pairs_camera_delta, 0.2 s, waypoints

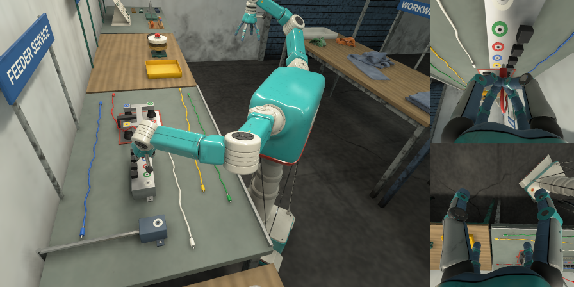R 190 -637 1476, -7 77 64, -47 54 -70, 126, tips 0 -73 123, 72 0 123, 0 72 123, -72 0 123. L -270 31 930, -31 26 91, -49 78 -39, 0, tips 0 4 117, 5 0 116, 0 -9 121, -11 0 121. Base. Camera 782, 7 -77 -63

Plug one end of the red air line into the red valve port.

R: position x=+0 y=+0 z=+0 index index_x=+0 index_y=+0 index_z=+0 | L: position x=+5 y=+13 z=+19 rotation rx=+8.4 ry=-1.9 rz=+0.9 grip=-1 thumb thumb_x=+0 thumb_y=-18 thumb_z=-15 index index_x=-29 index_y=+0 index_z=-26 middle middle_x=+0 middle_y=+35 middle_z=-35 ring ring_x=+36 ring_y=+0 ring_z=-35 | base forward=+0 left=+0 turn_left=+0.0
